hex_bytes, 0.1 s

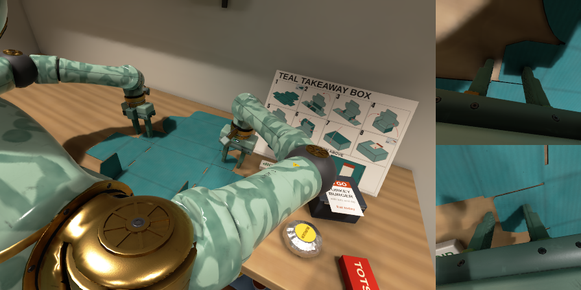R 79 507 589, -12 99 5, -91 -13 40, 45. L -250 508 734, 10 99 -5, 91 -11 -40, 45. Base. Camera 523, 4 60 80, 100 -6 0

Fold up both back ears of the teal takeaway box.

7F983F80980B7F481D97F80F85E7FE80C7FF81C97F800800800
